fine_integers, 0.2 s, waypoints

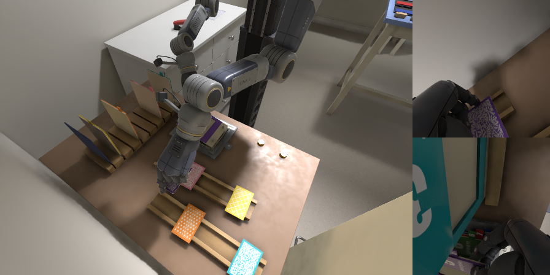R 355 16 63, 49 86 -16, -5 -16 -99, 0, tips 15 39 124, 24 54 125, 6 55 125, -11 43 56, -22 42 51. L 605 168 93, 0 0 -100, -99 -11 0, 57, tips 15 1 124, 15 -98 126, 6 -43 68, -10 -41 61, -21 -40 55. Base. Camera 742 383 571, -48 -38 -79, -63 77 1
35462,1584,6271,-16980,4198,-4031,0,1487,3950,12419,2428,5363,12532,622,5453,12526,-1053,4319,5605,-2217,4192,5056,60537,16784,9276,-23407,20898,-48,5666,1503,109,12438,1481,-9789,12610,616,-4325,6847,-957,-4109,6104,-2148,-4026,5533,0,0,0

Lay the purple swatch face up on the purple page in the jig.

35448,1579,6286,-17137,4219,-4018,0,1739,5795,11673,2120,4324,12134,584,4639,12154,-1073,4343,5598,-2180,4193,5049,60529,16757,9288,-23405,20896,-43,4174,1500,-147,12535,1479,-9626,12683,614,-4326,6899,-996,-4056,6141,-2110,-3972,5567,1,1,0
